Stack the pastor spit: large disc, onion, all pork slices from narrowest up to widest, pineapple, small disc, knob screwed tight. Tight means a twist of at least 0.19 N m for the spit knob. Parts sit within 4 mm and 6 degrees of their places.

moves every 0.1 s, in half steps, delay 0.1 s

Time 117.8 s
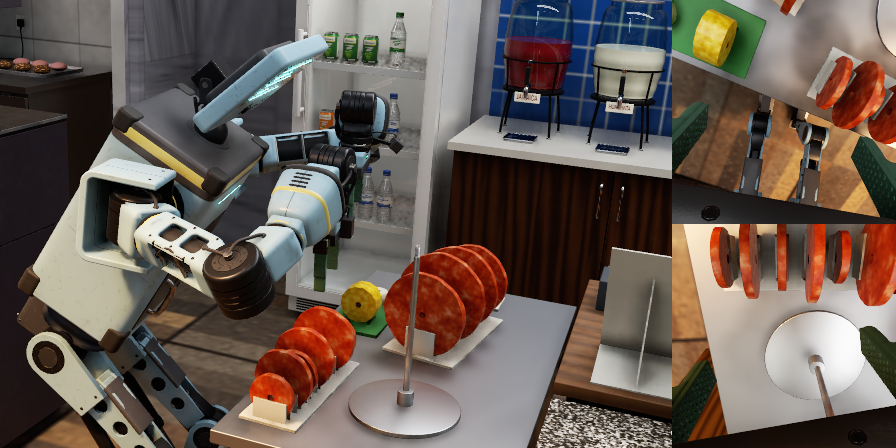C518 R504651638500600500518500598110e470631578 L517638709500600500481500402110e521618779

hold
L507506512497492499500e495492524
L519516529491480499500e486488560
L535528550481468502500e476506593
L548538571474458505500e465538617
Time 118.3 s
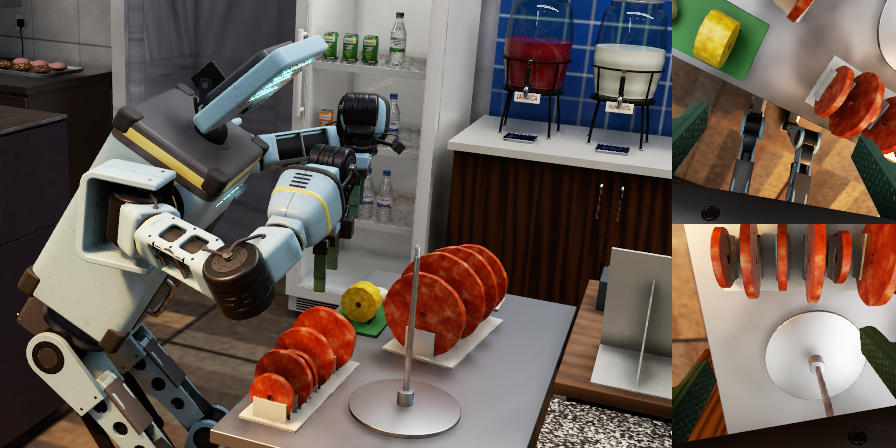C518 R504651638500600500519500598110e470631578 L519640713501600495491495401110e519616785

L557546582469450509500e452558627
L558548584466450512500e437554623
L556548585466452517500
L558544586465454519500
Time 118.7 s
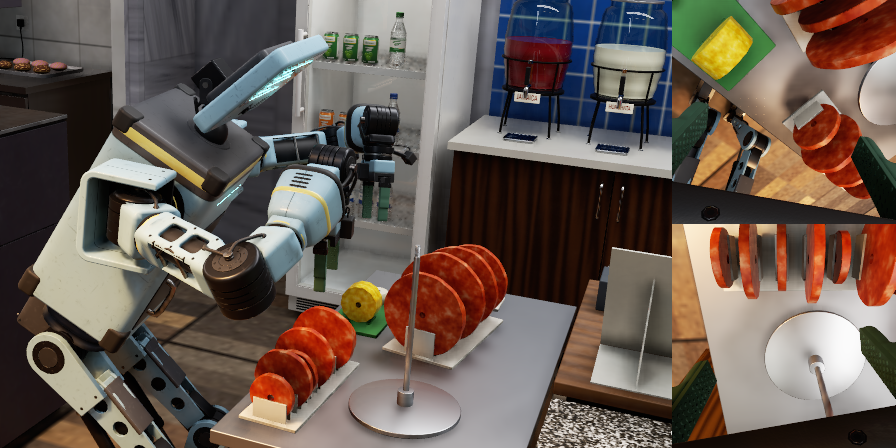C518 R504651638501600500519500598110e470631578 L532650731499596471528473408110e509626811

L558548586468456522500
L559548588471458523500
L557550589474458522500
L555550589477456523500
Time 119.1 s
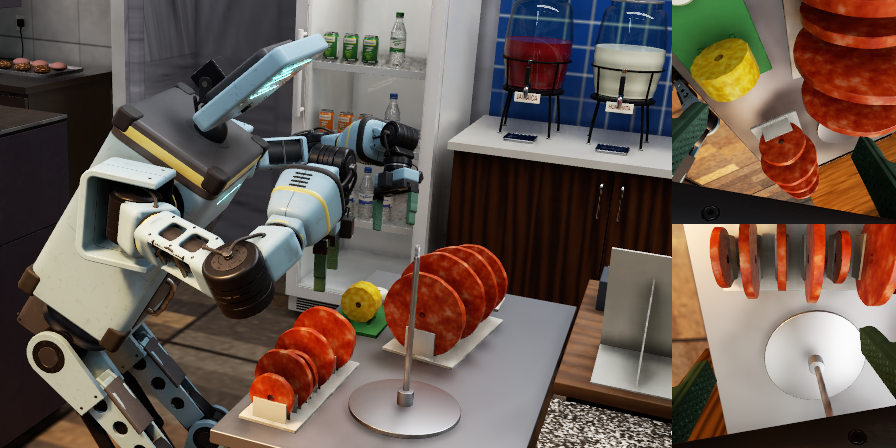C518 R504651638501600500518500598110e470630578 L545661750497586448561461431110e493634829

L555552589480456524500
L556554591483456522500
L552556591487454521500
L549560590486452519500
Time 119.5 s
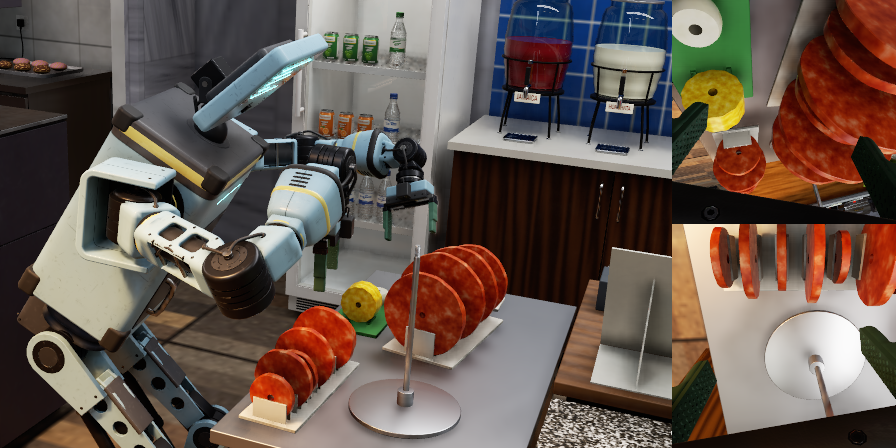C518 R504651638501600500519500598110e470630578 L557673770502577436586466462110e485638835

L545566591486450519500
L539570592487448521500
L531574589484448524500
L521578585480448524500e489516505
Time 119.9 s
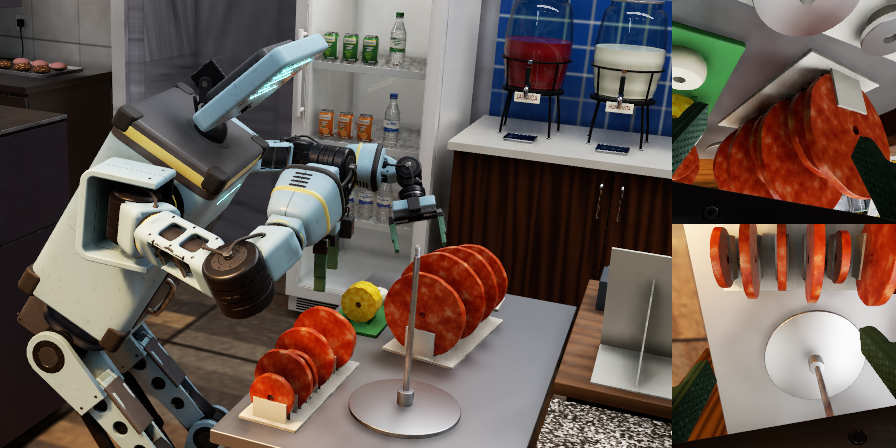C518 R504651638501600500519500598110e470630578 L566687790515571431598480501110e481641837

L510574570479454522500e493516503
L500560550482466519500
L497538528488482512500
L498516510494494507500
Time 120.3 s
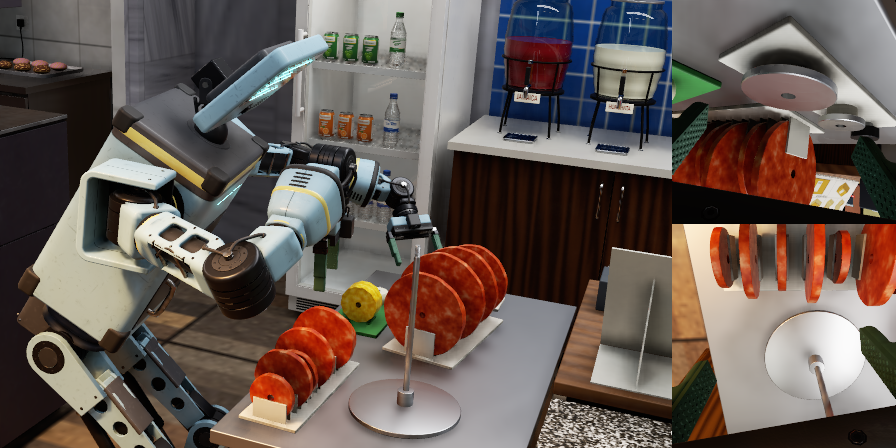C518 R504651638501600500518500598110e470631578 L567702804526564427595498532110e479645837

L500502500
hold
hold
L503508492
L507520482
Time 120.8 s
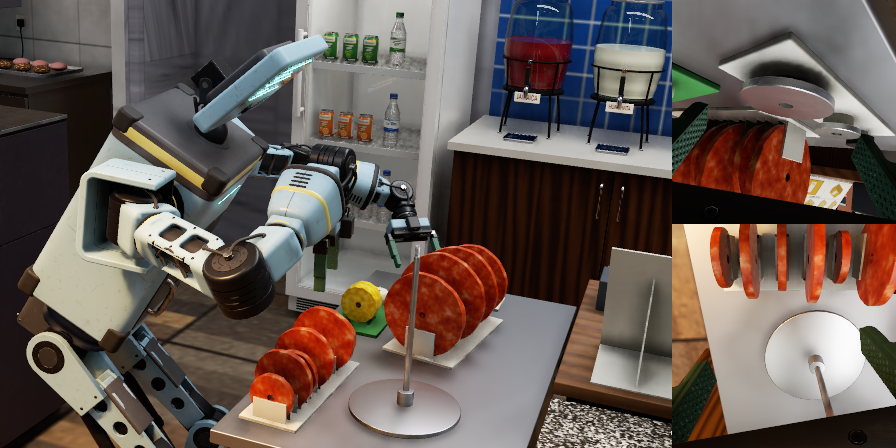C518 R504651638501600500519500598110e470631578 L567703804525563427594500533110e479646836

L512532471
L515536463
L513532464
L512526471
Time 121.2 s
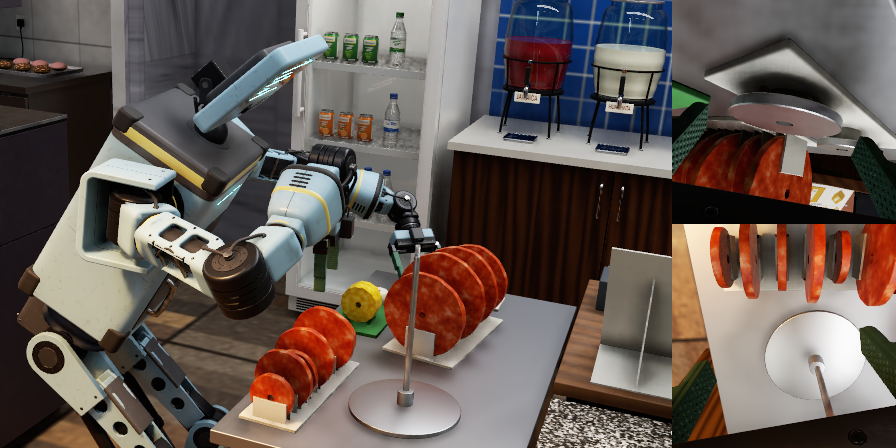C518 R504651638500600500519500598110e470631578 L570710797525563426594500533110e482650833

L506516482
hold
hold
L500498500500500500460
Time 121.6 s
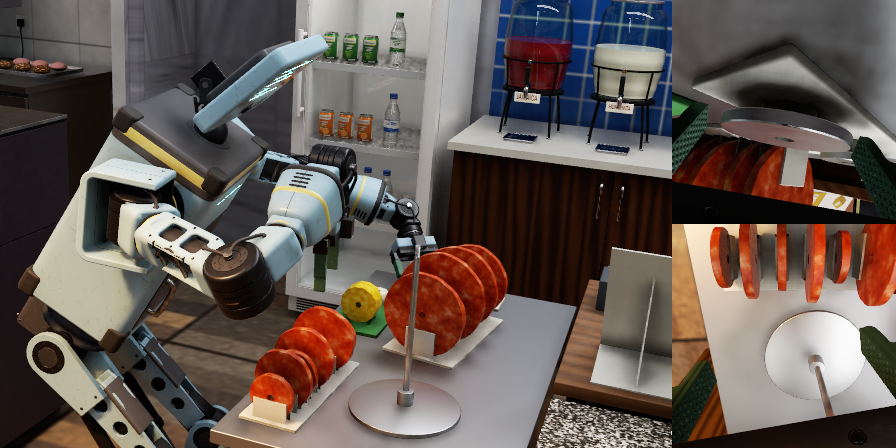C518 R504651638500600500518500598110e470631578 L571713794525563427594500533110e484652831

L502500499500500500460
L502500499500500500460
L500500500500500500460
L500500500499500498490
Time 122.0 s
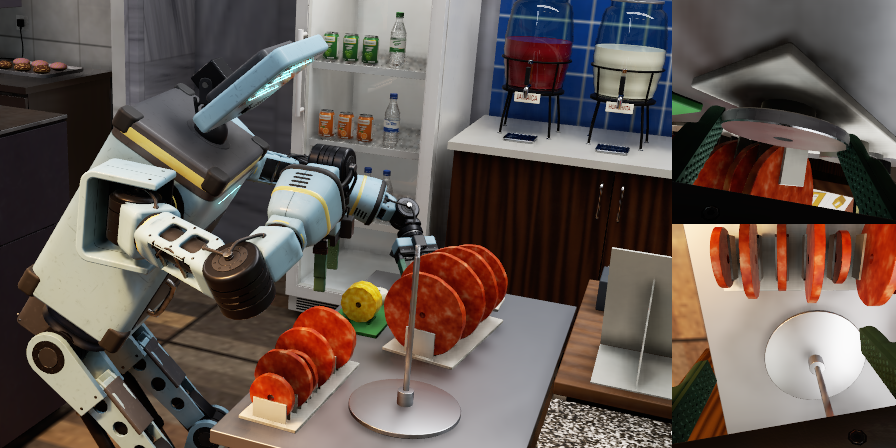C518 R504651638501600500518500598110e470631578 L571713794526563426594500533087e484652831

L500500500500500500490
L500500500500500500490
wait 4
L499470498
L499438498
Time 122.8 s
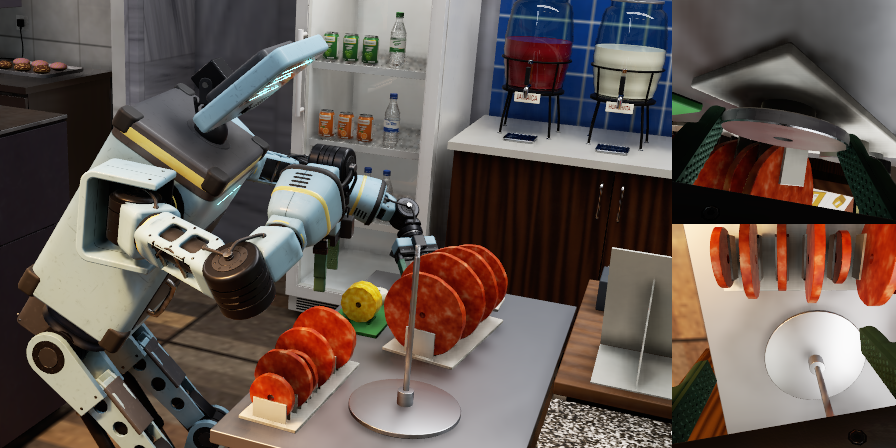C518 R504651638501600500519500598110e470631578 L571713794525563427594500533087e484652831

L503420501
L500426500
L500454500
L500482500
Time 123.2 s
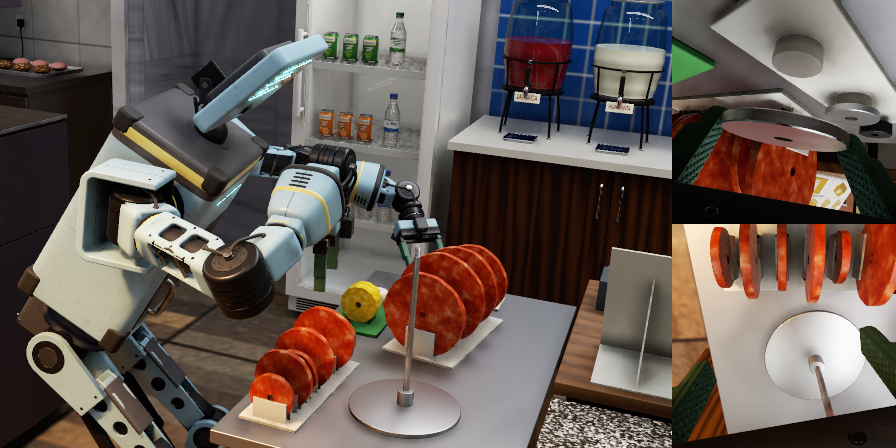C518 R504651638500600500519500598110e470631578 L571699794525563427594500533087e481646835

hold
hold
R500498500 L500496500
R500488500e495480498 L500486500e497494499
R500472500e493462499 L502466499499500498500e495488498
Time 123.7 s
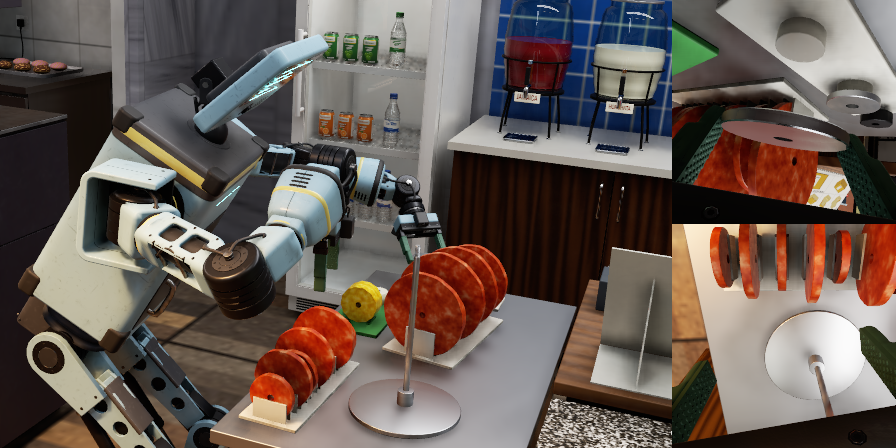C518 R504651638500600500519500598110e470630579 L571696794525563427594500533087e481645835

R497456499499500498500e494456501 L502450499e494482496
R497448499e497456503 L500444500e494478496
R500450500e497456503 L500448500499500498500e496476495
R500460500e494460502 L500458500e497476493
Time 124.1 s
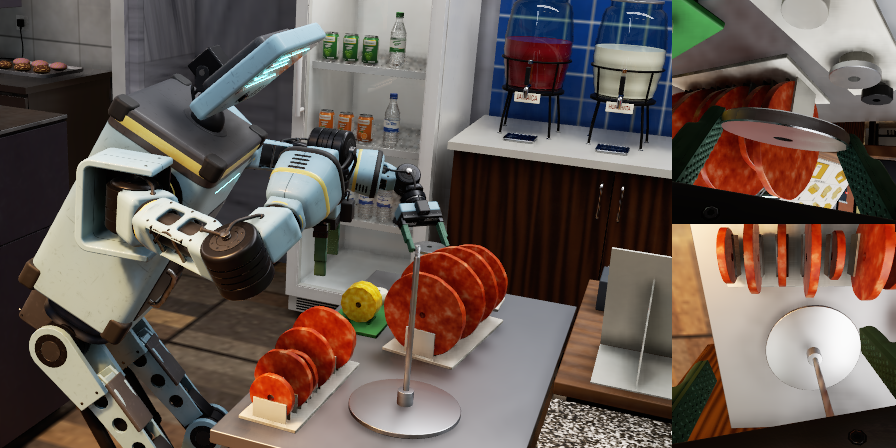C518 R504642638501600499518500598110e469621579 L572687794526563427594499533087e480641835

R500462500e493462503 L500462500e499474492
R500470500e491466504 L498470501501500502500e500476489
Re490476502 Le501486487
R500502500501500502500 L497502499
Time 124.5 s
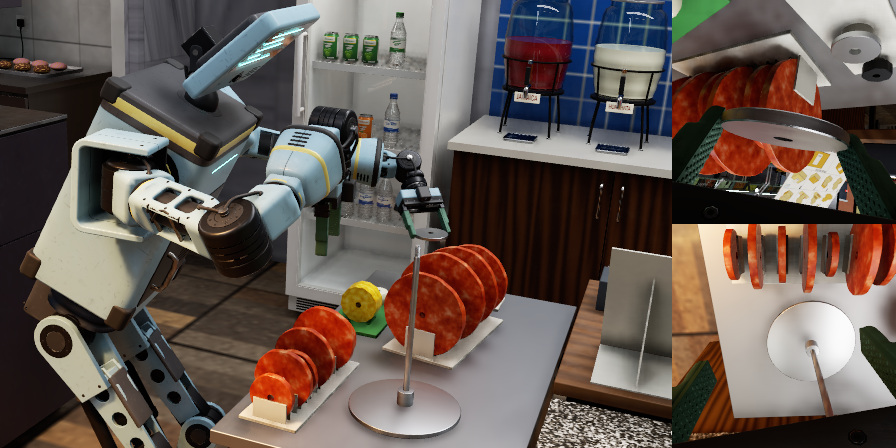C518 R504633638501600499518500598110e467613580 L572679794526563427594499533087e480636833

hold
L500498500
hold
hold
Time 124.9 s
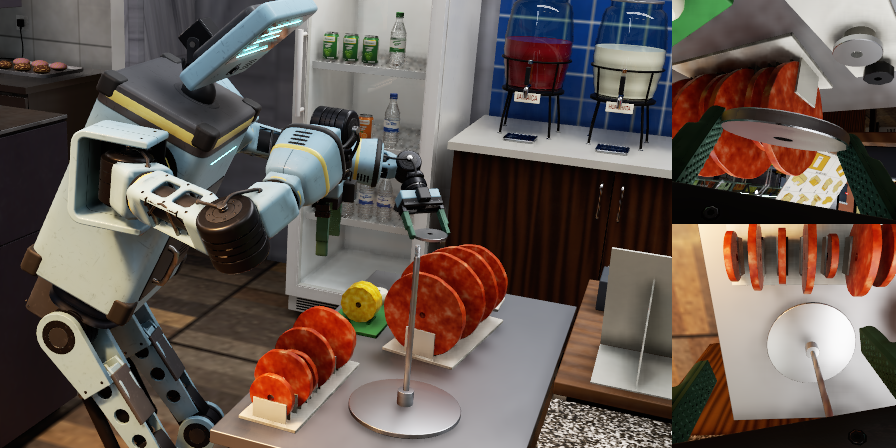C518 R504634638500600500518500598110e467612580 L571679794526563427594500533087e480636832

B499498501
B497492502
B494485504
B491478507
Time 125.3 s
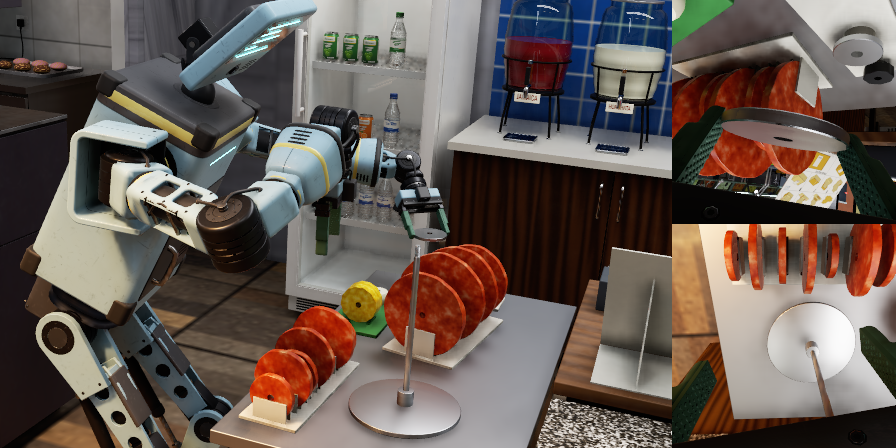C518 R504634638500600499518501598110e466612579 L571680794526563427594500533087e479636831

B489472508
B488469509
B488468510
B488468510
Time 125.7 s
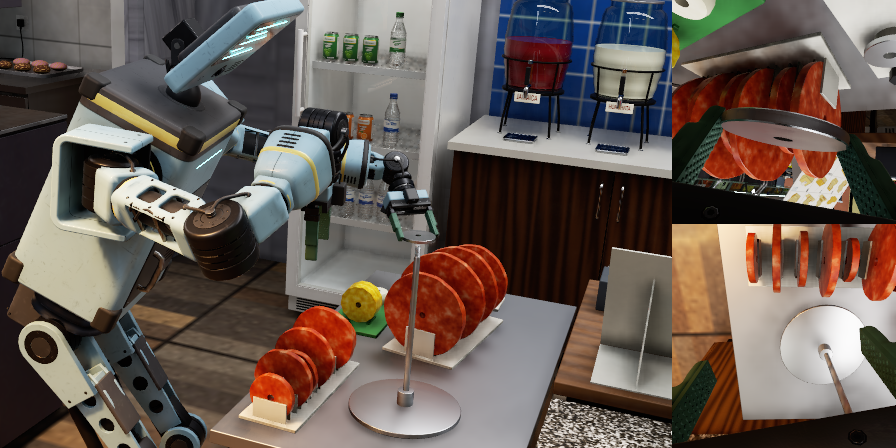C518 R498634628500600500515500599110e462612567 L560679785528563427593500536087e467636819

B488470509
R499500498 B490474508
B492480506
B495487504
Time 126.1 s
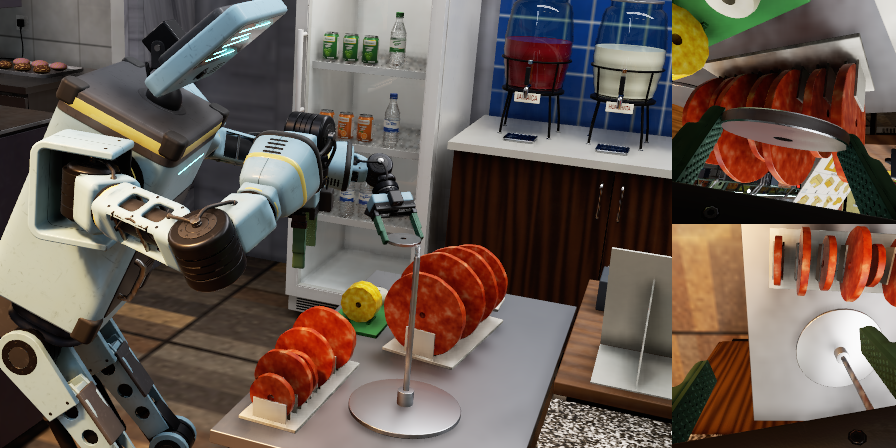C518 R493634619500600500513500599110e459612559 L552679779530563428592500538087e459636812

B497494502
hold
hold
hold
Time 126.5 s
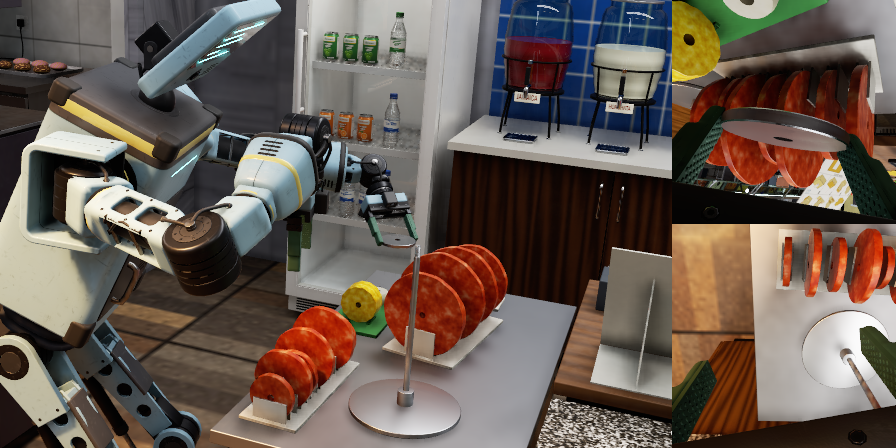C518 R492634617500600500512500599110e458612556 L549679777530563428592500539087e456636809

hold
hold
hold
hold
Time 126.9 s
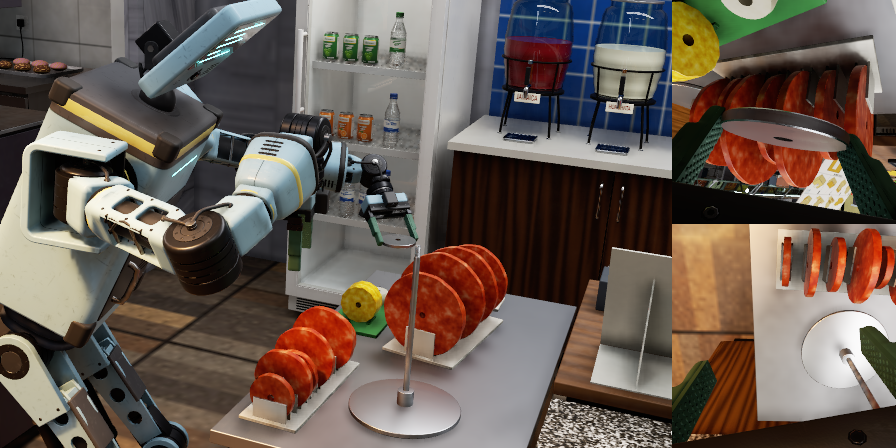C518 R492634617500600500512500599110e458612556 L550679777530563428592500539087e456636809

R512486503509514496500e492480492 L504484468494502501500
R529472507518530492500e482460484 L509470433488506503500
R541460511527544493500e477448482 L510456402484508504500
R549452514534552494500e478456483 L510448385483510507500
